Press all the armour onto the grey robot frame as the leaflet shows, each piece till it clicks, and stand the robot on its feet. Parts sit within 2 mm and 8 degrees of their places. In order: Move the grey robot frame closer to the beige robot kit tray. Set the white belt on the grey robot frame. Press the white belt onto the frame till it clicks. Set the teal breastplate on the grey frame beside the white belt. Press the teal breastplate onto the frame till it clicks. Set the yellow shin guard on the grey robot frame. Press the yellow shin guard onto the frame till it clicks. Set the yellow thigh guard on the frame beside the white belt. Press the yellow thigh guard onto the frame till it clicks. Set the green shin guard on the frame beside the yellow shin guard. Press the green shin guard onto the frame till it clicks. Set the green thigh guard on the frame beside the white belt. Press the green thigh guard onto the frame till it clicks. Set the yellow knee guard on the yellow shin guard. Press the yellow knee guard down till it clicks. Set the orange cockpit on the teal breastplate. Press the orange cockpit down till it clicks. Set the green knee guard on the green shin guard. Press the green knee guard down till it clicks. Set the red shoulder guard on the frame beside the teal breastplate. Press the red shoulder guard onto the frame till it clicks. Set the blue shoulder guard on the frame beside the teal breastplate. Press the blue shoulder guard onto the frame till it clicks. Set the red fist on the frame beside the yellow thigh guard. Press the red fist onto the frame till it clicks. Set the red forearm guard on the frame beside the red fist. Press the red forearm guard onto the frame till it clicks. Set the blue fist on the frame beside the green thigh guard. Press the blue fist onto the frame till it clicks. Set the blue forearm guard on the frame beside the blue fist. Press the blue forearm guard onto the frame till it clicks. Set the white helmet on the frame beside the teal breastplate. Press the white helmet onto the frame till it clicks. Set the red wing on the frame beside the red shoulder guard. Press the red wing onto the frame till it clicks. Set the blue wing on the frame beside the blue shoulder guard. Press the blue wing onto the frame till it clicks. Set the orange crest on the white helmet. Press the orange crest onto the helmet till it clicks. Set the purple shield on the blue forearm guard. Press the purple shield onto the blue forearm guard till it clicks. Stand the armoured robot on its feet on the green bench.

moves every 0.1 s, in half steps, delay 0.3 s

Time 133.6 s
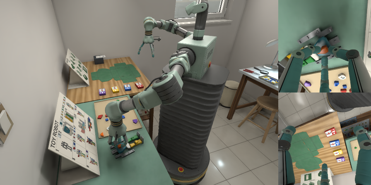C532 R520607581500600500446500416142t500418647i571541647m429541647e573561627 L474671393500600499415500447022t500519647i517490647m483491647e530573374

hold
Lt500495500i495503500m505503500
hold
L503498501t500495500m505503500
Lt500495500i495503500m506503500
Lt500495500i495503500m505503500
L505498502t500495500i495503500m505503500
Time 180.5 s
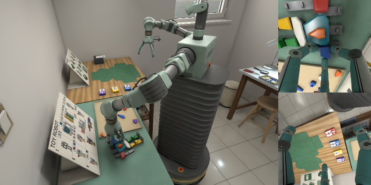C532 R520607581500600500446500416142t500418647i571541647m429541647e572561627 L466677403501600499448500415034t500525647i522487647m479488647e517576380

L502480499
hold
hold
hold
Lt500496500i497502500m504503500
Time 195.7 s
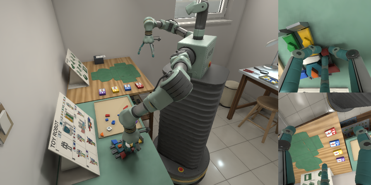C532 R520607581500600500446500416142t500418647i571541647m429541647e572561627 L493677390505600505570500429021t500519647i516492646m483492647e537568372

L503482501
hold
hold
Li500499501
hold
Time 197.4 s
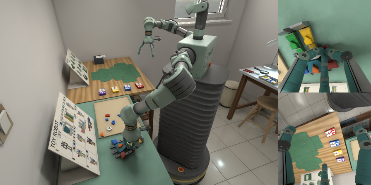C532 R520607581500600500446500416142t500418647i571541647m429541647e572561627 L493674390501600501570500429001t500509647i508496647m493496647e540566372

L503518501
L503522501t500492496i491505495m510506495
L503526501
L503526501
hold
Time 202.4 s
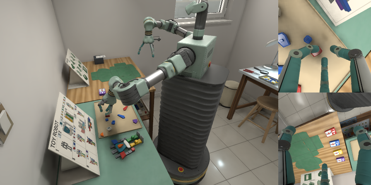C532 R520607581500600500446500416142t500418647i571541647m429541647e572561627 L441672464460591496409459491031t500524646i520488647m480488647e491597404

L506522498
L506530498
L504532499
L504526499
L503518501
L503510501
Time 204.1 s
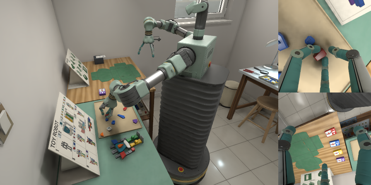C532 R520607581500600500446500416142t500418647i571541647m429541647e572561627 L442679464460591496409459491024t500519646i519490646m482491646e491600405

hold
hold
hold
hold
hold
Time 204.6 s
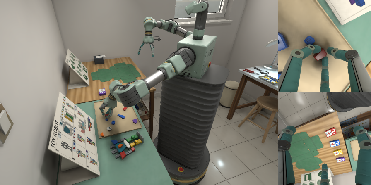C532 R520607581500600500446500416142t500418647i571541647m429541647e572561627 L442679464460591496409459491020t500515645i518492646m483492646e491600405

L502496499
L502492499
L502484499
L503472501
L503470501
L503476501
hold
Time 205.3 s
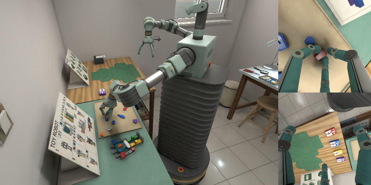C532 R520607581500600500445500416142t500418647i571541647m429541647e572561627 L442678463460591496409459491019t500515645i518492646m483492646e491600405

hold
hold
hold
L506476493500498500500
L512454482500496500500
L527438455500492500500
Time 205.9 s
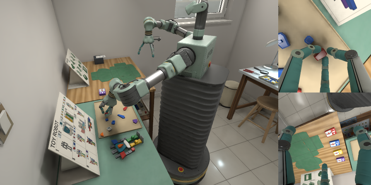C532 R520607581500600500445500416142t500418647i571541647m429541647e572561627 L442675464460591496409459491019t500515645i518492646m483492646e491599404

L544438427500488500500
L558452400500484500500
L566466384502482499500
L570482376502480499500
L571490374502478499500
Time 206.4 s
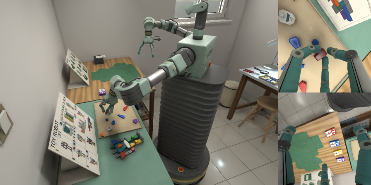C532 R520607581500600500446500416142t500418647i571541647m429541647e572561627 L446667456460591494410459487019t500515645i518492646m483492646e495594399

L571494374500478500500
L573496373499476498500e579428450
L573496375499476498500e584430452
L573496373500476500500e585436460
L573498373502476499500e584434467
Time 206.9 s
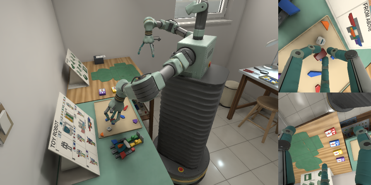C532 R520607581500600500446500416142t500418647i571541647m429541647e572561627 L459664432461591489412459474019t500515645i518492646m483492646e510579384

L573498373500478500500
L573502373501478497500
L572508375500480500500
L566524384500480500500
L558540400500482500500
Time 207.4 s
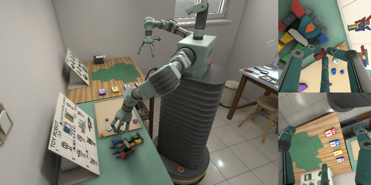C532 R520607581500600500445500416142t500418647i571541647m429541647e572561627 L473664407463592484417460461019t500515645i518492646m483492646e527565377

L543550428
L527550455500492500500
L514536480
L506520493500498500500
hold
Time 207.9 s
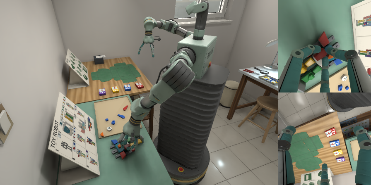C532 R521607581500600500445500416142t500418647i571541647m429541647e572561627 L483669388466592480422460451019t500515645i518492646m483492646e538560374

hold
hold
L504500500497500499500
L504502500
L504506500
L504506500
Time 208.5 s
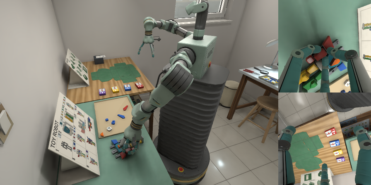C532 R520607581500600500446500416142t500418647i571541647m429541647e572561627 L485675385466592480423461450019t500515645i518492646m483492646e537563373

L503506501
L503504501
L503502501
hold
hold
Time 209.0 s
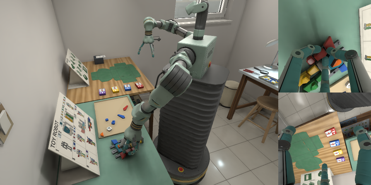C532 R520607581500600500446500416142t500418647i571541647m429541647e572561627 L485676385467592479423461451019t500515645i518492646m483492646e536564373

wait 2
Lt500502500i497500499m503500499
Lt500506501i500498500m500498500
Lt500508502i502497501m498497501
Li502497501m497497501
Li502497501m498497501
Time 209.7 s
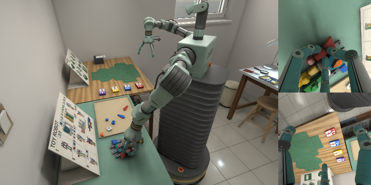C532 R520607581500600500446500416142t500418647i571541647m429541647e572561627 L485677385467592479423461451020t500515645i518492646m483492646e536564373

Li501499500
L503492501t500501500m498497501
L503486501
L503480501m498497500
L504476499m499499500
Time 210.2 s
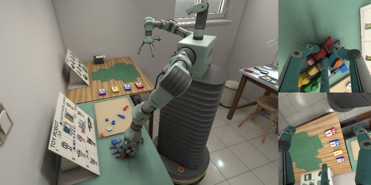C532 R520607581500600500446500416142t500418647i571541647m429541647e572561627 L485676385467592479423461451029t500523647i520488647m481490646e536564373

L504480499m500501499
L502486499
Lm501501500
hold
hold
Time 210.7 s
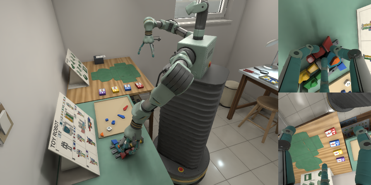C532 R520607581500600500445500416142t500418647i571541647m429541647e572561627 L485673385467592479423461451031t500523647i520488646m479488647e537562373

L504498499504500494500t500494500i496502500m504503500
L504496499508500486500m504503500
L504496499510500481500t500494500i496502500m504503500
L503498501512500480500t500494500i496503500m505503500
L503498503514500480500t500494500i496503500m505502500
L503498503514500480500t500494500i496503500m505502500
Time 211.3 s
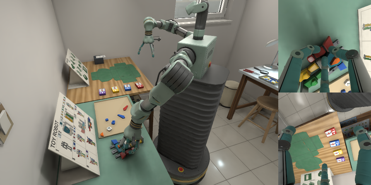C532 R520607581500600500446500416142t500418647i571541647m429541647e572561627 L485673385470594481421465450023t500518647i517490647m483490647e537561374

L504498500514500480500t500494500i495502500m505503500
L505498502514500480500t500494500i495502500m505503500
L505500502514500480500t500494500i495502500m505503500
L505500502514500480500t500495500i495503500m505503500
L505500502514500480500i495503500m505503500e474504510
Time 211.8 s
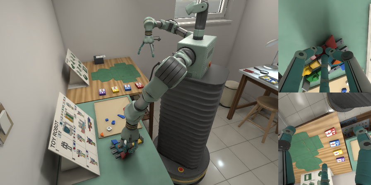C532 R520607581500600500446500416142t500418647i571541647m429541647e572561627 L486674386484598489417480447008t500510647i512493647m489494647e532557376

L504500505514500480500t500498499i495503500
L506504504511500485500t500495497i496503497m506504496
L503508503t500495497i496503497m505503496
L503514501m505503497
L503518501t500494497i494504497m507504496
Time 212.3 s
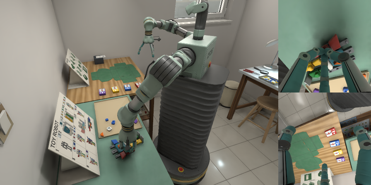C532 R520607581500600500446500416142t500418647i571541647m429541647e572561627 L487674386498600498416497446000t500507648i507495648m493496649e527556378

L504522500t500485491i482511488m519512487
L504526500t500475483i471517475m530518474
L504526500t500470478i466520467m535521466
L504524500t500471479
L504514500
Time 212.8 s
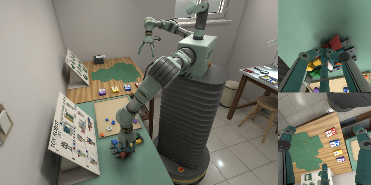C532 R521607582500600500445500416142t500418647i571541647m429541647e572561627 L487675387499600500416500446000t500505647i506496647m494496647e526558378

L506504500m534521468
L504490500
L506474500
L504454500
L505440502t500472479m534521467
L506448504
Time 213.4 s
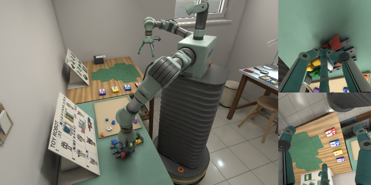C532 R521607582500600500445500416142t500418647i571541647m429541647e572561627 L487675386499600500416500446000t500504646i505496646m495496646e526558378

L505468502
hold
hold
hold
Lt500477484i473517476m528518475
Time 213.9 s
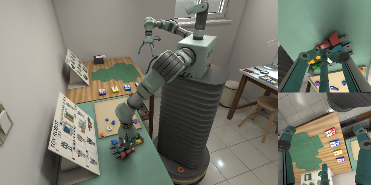C532 R521607582500600500446500416142t500418647i571541647m429541647e573561627 L487667387500600500416500446000t500504646i505496646m495496646e530552379

Lt500483489i479512484m522514483e503506497
Lt500490493i487508491m514509490e515518488
Lt500497497i495503497m506504496e525530482
Lt500498498i497501498m503502498e532540477
Le532540479
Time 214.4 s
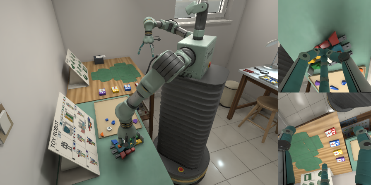C532 R520607581500600500446500416142t500418647i571541647m429541647e572561627 L487667386500600500416500446000t500504646i506496646m495496646e530552378

Lt500497498e532542479
Le531542481
Le531546481
Le532546483
Li496501498e528552485
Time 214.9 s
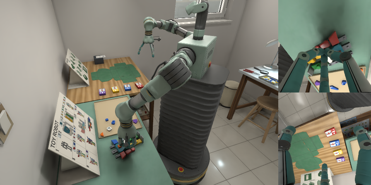C532 R520607581500600500445500416142t500418647i571541647m429541647e572561627 L487667386500600500416500446000t500507646i507495646m494495647e536558375

Le531548486
Le525554488
Le528554489
L503498501e522556491
Le523558493
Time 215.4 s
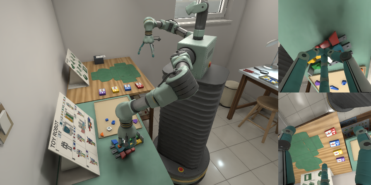C532 R520607581500600500446500416142t500418647i571541647m429541647e572561627 L487667386500600500416500446000t500507646i507495646m494495647e543567371

Re497500497 Le522554496
hold
hold
hold
hold
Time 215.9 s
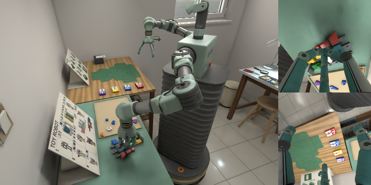C532 R520607581500600500445500416142t500418647i571541647m429541647e572561627 L487667386500600500416500446000t500507646i507495646m494495647e549577369

hold
L491488521500508500500t500499499i497500499m503501498
L476480542500518500500t500506500i503497500m496497500
L454476576500536500500t500514500i510493500m488493500e434498513
L439480601500552500500t500516500i512492500m487492500e407500519
L427488621500568500500i510494501e387504529
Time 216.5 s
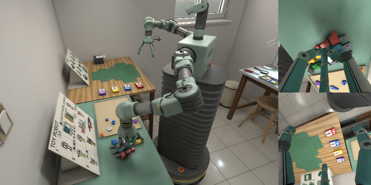C532 R520607581500600500445500416142t500418647i571541647m429541647e572561627 L486667387500600500415500448000t500507646i507495646m494495647e549580369

L422492629500578500500t500505500e374504541
L421496632500584500500i502500500m498499500e369506549
L421496632501588502500e371508559
L421496634501592502500t500499500i500501500m500501500
L423496633501592502500
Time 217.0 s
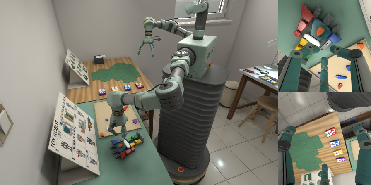C532 R520607581500600500445500416142t500418647i571541647m429541647e572561627 L473664408501600500401501484030t500523646i519487647m481487647e533580373

L421498634501590502500
L422502631500586500500t500499501i500501500m501501500
L425516626500580500500
L433528614500572500500
L450540586501554502500
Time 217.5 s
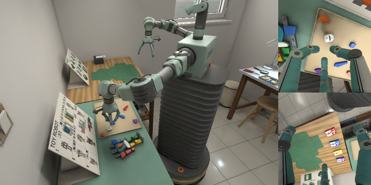C532 R520607581500600500445500416142t500418647i571541647m429541647e572561627 L457664433500600500410500544029t500523646i519488647m481488647e508581386

L469544557501536502500
L488534529501520502500
L496518512
hold
hold
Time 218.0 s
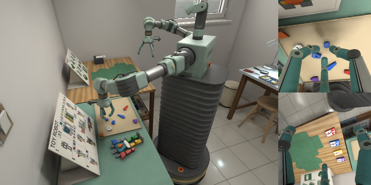C532 R520607582500600500445500416142t500418647i571541647m429541647e572560627 L446670451501600500434501575028t500522647i519489647m481489647e490585402

hold
L502508499500498500500
L502520499
L502528499
L504530499
L503524501
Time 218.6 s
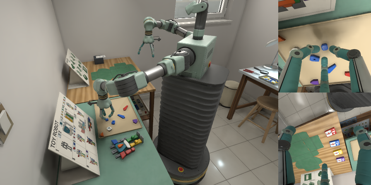C532 R520607581500600500446500416142t500418647i571541647m429541647e572560627 L445673453500600500437500578028t500522647i519489647m481489647e489586404

L504518500
L503510501
hold
hold
hold
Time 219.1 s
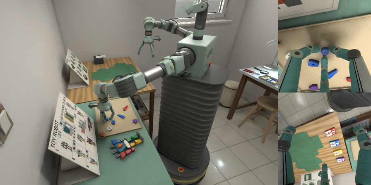C532 R520607581500600500445500416142t500418647i571541647m429541647e572560627 L445679452500600500436500577028t500522647i519489647m481489647e488588406

Lt500494500i495503500m504503500
hold
Lm504503500
Lt500493499i495503500m504503500
Lt500497499i499501499m501500499
Lt500495497i494503497m505503497
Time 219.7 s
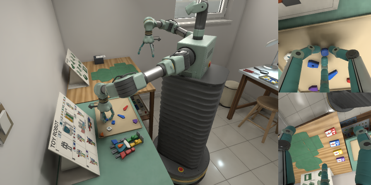C532 R520607581500600500445500416142t500418647i571541647m429541647e572560627 L445679453500600500436500577022t500519647i516491647m484490647e488588406

Li493504496m507503496
Lm506503497
L503496501i494503497
L503492501
L503484501
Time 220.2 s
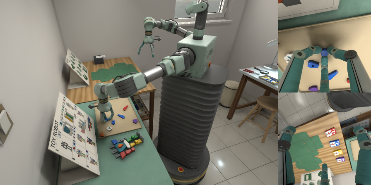C532 R520607581500600500445500416142t500418647i571541647m429541647e572560627 L445679452500600500436500577017t500516646i515492647m485492646e488588406

L503472501
L504470500
hold
L504488500
hold
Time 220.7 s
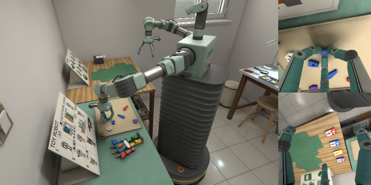C532 R520607581500600500446500416142t500418647i571541647m429541647e572560627 L445679452500600500436500577017t500516646i514491646m485492646e488588405

hold
L504480499500494500500
L508464493500488500500
L520446479500468500500
L534440461500448500500
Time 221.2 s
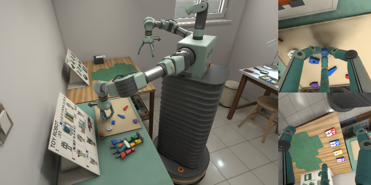C532 R520607581500600500445500416142t500418647i571541647m429541647e572560627 L445676452500600500436500577017t500516646i514491646m485492646e489587405

L551446444500430500500
L560456429500418500500
L569470419500410500500
L572482416499404498500
L574490415499398498500
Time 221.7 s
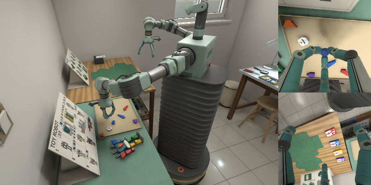C532 R520607581500600500446500416142t500418647i571541647m429541647e572560627 L450667446500600500417500556017t500516646i514491646m485492646e494584398

L574496415499396498500e583488442
Re497502499 L575500413499396498500e587492442
L575504413500398500500e590494445
L574512415500404500500t500496499i494504497m506502498e589496454
L571522418500408500500e583496461
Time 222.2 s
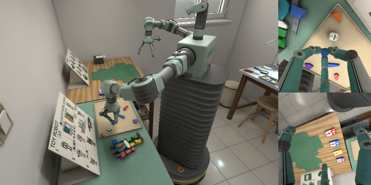C532 R520607581500600500446500416142t500418647i571541647m429541647e573561627 L464664430500600500400500494017t500516646i514491646m485492646e509581385

L561536431501416497500e564502473
L548544447502424499500e545508483
L530546467500448500500
L519542482500470500500
L510526492
